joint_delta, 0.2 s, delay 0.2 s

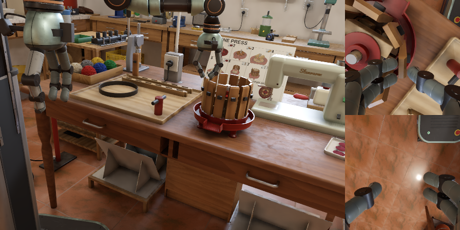R joints -30 6 138 0 -108 -89, 246 -271 278, 0 -9 -100, -5 99 -9, 54, tips 0 -36 145, 12 35 146, -12 35 146. L joints 22 6 72 5 -92 6, 542 282 206, 2 0 -100, -99 -14 -2, 13, tips 0 15 146, 12 -15 147, -12 -14 147. Torso joints 945. Base. Camera 503 -714 470, -7 91 -41, 99 11 8

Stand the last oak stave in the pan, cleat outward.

R500499500499500499501t500500500i500500500m500500500 L409616626616459562521t500511500i500490500m500489500 B500500500
